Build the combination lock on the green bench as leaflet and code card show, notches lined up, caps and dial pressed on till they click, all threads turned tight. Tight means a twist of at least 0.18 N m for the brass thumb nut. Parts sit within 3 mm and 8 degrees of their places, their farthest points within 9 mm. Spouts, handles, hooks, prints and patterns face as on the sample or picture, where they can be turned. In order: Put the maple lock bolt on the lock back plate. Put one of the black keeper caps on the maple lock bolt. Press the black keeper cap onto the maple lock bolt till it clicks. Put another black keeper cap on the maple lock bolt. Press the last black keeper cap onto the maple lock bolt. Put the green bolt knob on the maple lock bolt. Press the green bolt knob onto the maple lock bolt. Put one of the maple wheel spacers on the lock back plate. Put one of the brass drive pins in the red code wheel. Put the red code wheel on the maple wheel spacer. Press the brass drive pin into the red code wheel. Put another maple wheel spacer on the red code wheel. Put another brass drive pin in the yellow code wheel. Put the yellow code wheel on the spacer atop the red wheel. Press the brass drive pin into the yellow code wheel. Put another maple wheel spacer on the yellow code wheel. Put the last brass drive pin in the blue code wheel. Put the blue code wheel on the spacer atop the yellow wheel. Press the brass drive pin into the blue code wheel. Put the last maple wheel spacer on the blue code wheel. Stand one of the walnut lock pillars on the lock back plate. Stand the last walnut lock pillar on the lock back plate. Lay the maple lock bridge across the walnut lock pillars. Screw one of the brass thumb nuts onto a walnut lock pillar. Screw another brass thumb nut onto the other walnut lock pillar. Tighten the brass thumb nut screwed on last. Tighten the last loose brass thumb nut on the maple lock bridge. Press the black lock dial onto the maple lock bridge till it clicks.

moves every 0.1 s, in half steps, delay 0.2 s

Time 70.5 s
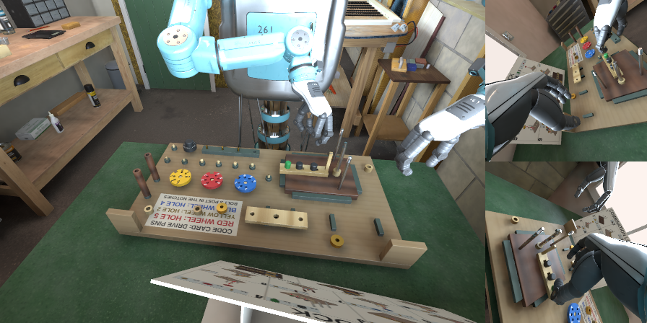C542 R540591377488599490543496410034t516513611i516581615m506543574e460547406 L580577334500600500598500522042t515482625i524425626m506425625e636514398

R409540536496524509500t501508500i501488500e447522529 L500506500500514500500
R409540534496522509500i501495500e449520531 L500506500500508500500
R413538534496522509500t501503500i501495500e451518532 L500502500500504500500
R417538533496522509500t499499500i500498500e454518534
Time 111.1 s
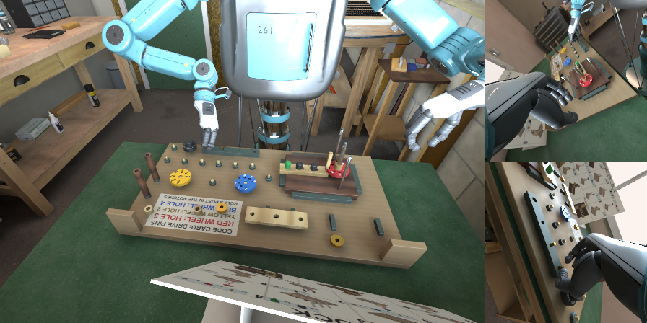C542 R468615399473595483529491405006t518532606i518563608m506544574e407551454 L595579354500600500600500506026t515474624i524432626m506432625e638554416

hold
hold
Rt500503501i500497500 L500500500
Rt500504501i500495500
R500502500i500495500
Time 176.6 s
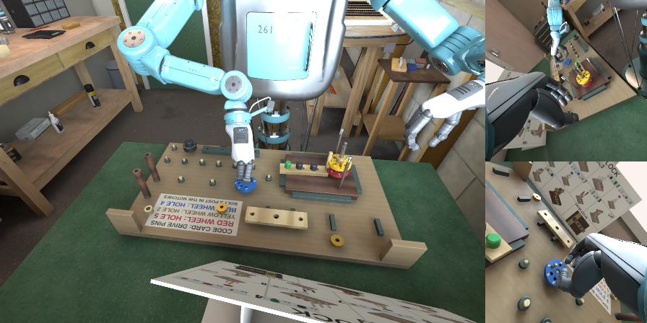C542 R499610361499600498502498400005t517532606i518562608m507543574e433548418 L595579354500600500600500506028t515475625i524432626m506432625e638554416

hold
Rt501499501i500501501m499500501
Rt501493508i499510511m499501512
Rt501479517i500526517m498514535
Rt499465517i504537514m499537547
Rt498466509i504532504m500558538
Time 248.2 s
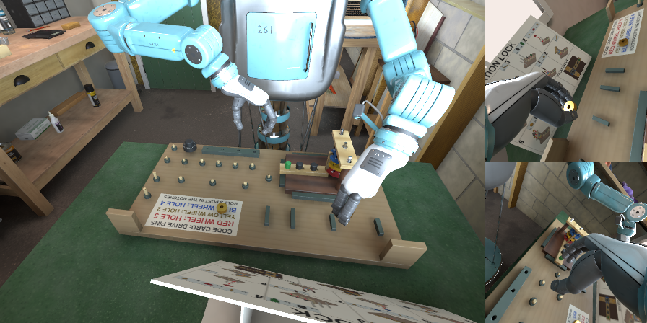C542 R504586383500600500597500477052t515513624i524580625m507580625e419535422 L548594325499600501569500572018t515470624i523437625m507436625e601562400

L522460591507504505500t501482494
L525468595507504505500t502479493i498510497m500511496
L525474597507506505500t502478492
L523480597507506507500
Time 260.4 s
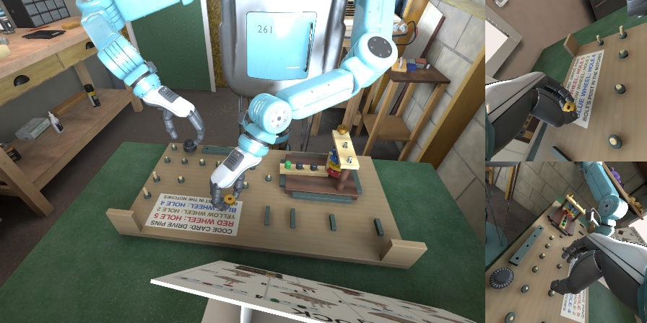C542 R461590379500600500595500469052t515513624i524580625m507580625e402531445 L489609343499600501576500565018t515471624i524439625m506437625e573550392

L603452516505462505500t501484495
L605454516505460505500t501485495i499507497m500508497
L605458518505460505500t501487496i499506498m500507497e591494515
L605460518503462504500t500488496
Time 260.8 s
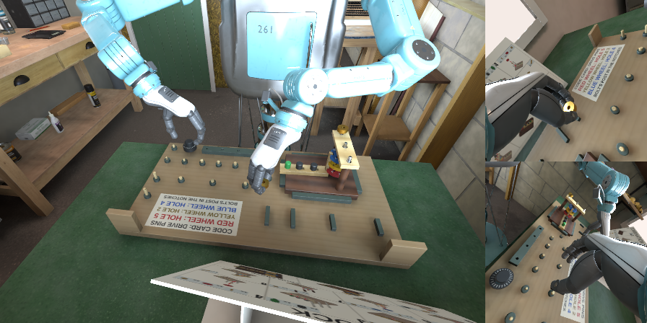C542 R461590379500600500595499469052t515513624i524580625m507580625e402531445 L511597346495600503555501584018t515471624i524439626m506437625e596552392

L605462518503462504500t501487496
L605464518503462505500t501486496
L603466516503462505500t501484496i499507498m499508497
L593472514503466504500t501483496
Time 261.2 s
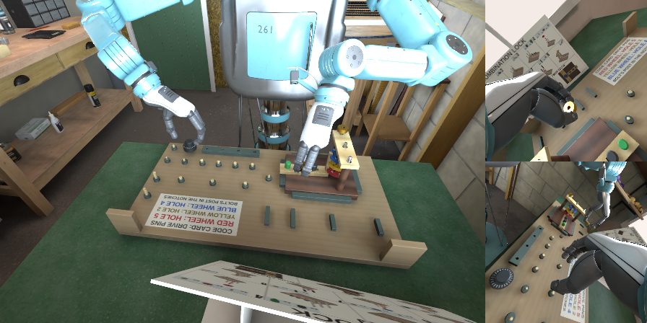C542 R461590379500600500595499469052t515513624i524580625m507580625e402531445 L534589350490599502529501596018t515471624i524439625m507437625e615551396

L578478513501470504500e556482528
R500500500 L559488511501478504500
L542498506502484502500t501486496
L523504502t501488496i499506498m500507497
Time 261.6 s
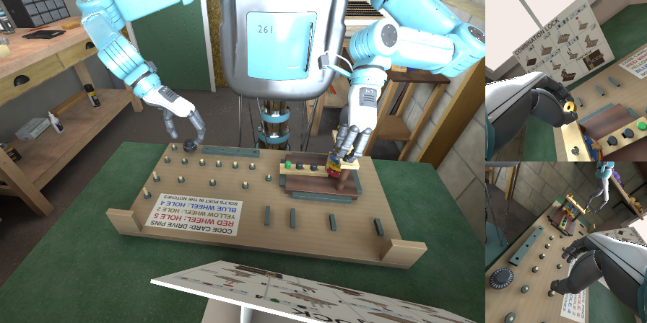C542 R461590379500600500595500469052t515513624i524580625m507580625e402531445 L553582353485599500504501600018t515471624i524439625m506437625e629548403

L506506501t500489497i499505498m500506498
Lt500490497
L500504500t501489497
Lt501487496i499506498m500507497
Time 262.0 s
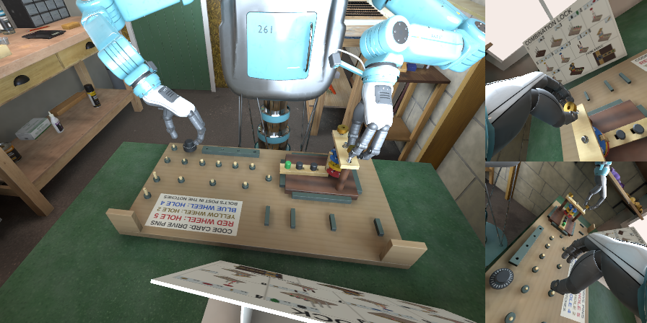C542 R461590379500600500595500469052t515513624i524580625m507580625e402531445 L559583354484599500497500600018t515471624i524439625m506437625e633547406

Lt501485496m500508497
Li498506498
Lt501485496i498507498
hold
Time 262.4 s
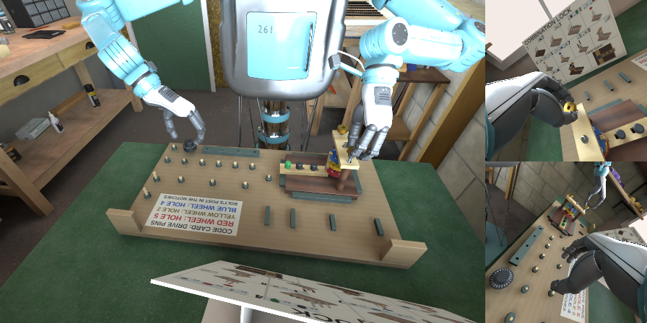C542 R461590379500600500595500469052t515513624i524580625m507580625e402531445 L559583354485599500497500600018t515471624i524439625m506437625e633547406

L498500498498500498500
L498502498497500496500
hold
hold
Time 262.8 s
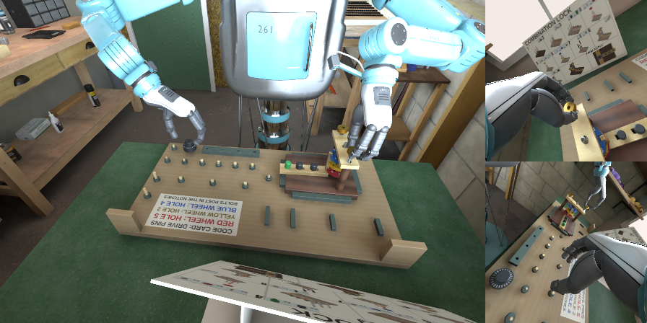C542 R461590379500600500595500469052t515513624i524580625m507580625e402531445 L559583354485599499497500600018t515471624i524439625m506437625e633548406

L500502500
L500506500
L498506500
L494504499500500498500
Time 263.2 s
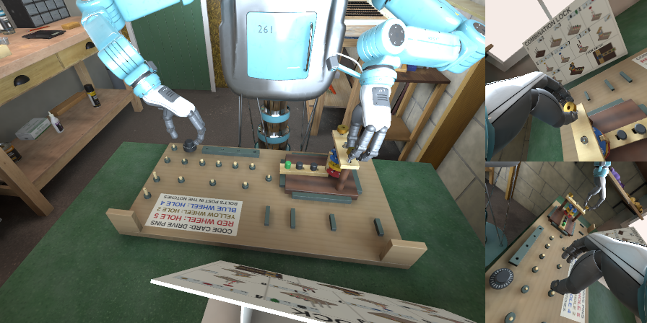C542 R461590379500600500595500469052t515513624i524580625m507580625e402531445 L559584354486599499497501600018t515471624i524439625m506437625e633548406

L494502499499500494500
L496502501500500490500
L496504501500500482500
L496506499502500477500
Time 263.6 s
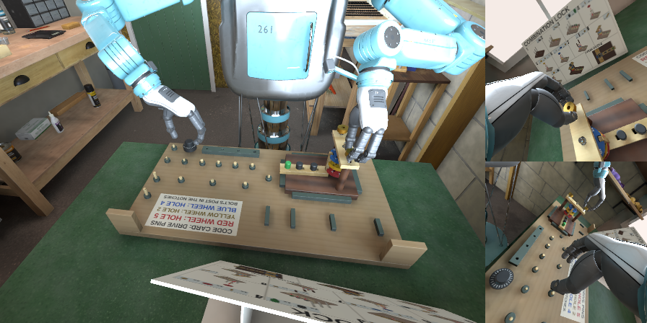C542 R461590379500600500595500469052t515513624i524580625m507580625e402531445 L558585354488599498497501600018t514471624i524439625m506437625e631549405

L498508498501498484500t502486496i499506498
L498508500500500492500
hold
L500502500
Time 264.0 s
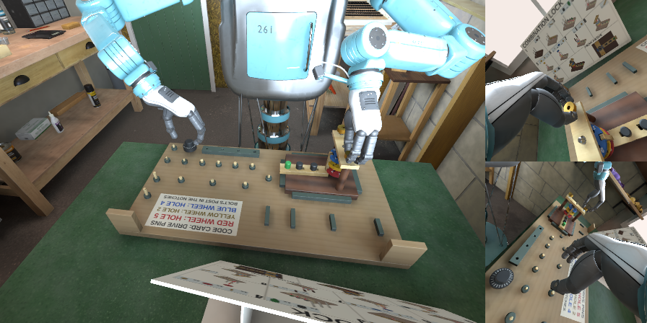C542 R461590379500600500595500469052t515513624i524580625m507580625e402531445 L558586354501600499497501600018t515471624i524439625m506437625e626549401

hold
hold
L500500500500506502500
L502500502501520504500
L502502502503556504500
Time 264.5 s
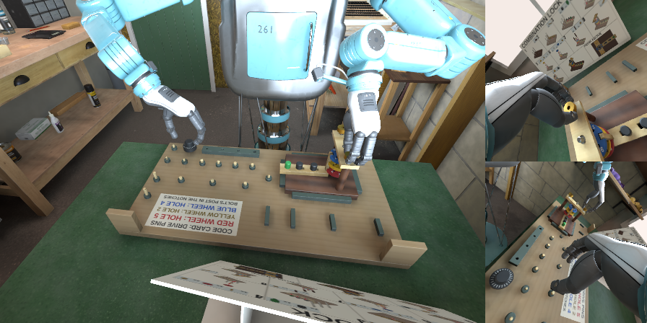C542 R461590379500600500595500469052t515513624i524580625m507580625e402531445 L558587354502600499497501600018t515471624i524439625m506437626e626549401

L502502502502590502500
L502502502500604500500e555454522
L500502502500604500500
L502502500502598500500e518460496
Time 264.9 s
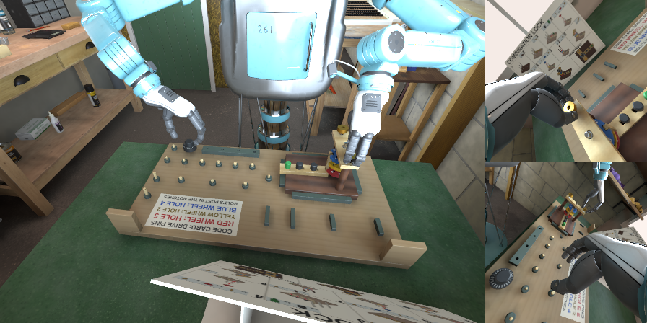C542 R461590379500600500595500469052t515513624i524580625m507580625e402531445 L558587354500600500525500597018t516471624i524439625m506437625e634545405

L502502500502594502500t499485496i499507498m499508496
L502502500500594502500
L502502498500596500500
L502500498500600500500t499484495i499508498m500509497
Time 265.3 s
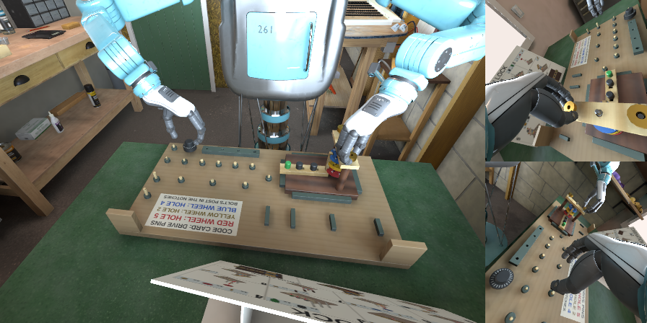C542 R461590379500600500595500469052t515513624i524580625m507580625e402531445 L558587354501600500588500547018t516471624i524438625m506438625e638537405

L502500498500604500500
L500500498500608500500
L500502498500610498500e405486443
L500502498500610498500t498486496i498507498
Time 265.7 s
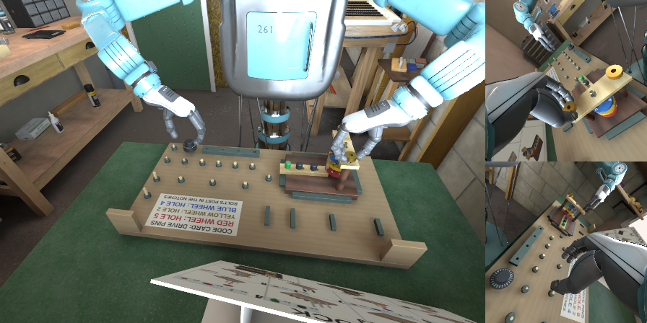C542 R461590379500600500595500469052t515513624i524580625m507580625e402531445 L558587354500600500599500487018t516471624i524438625m506437625e629538397

L500500498500610498500t498487496m500508497e395472456
L500500498500610498500
L498502498498610498500t498488497e407464472
L496502499497610496500i499507498m500507497e420450477
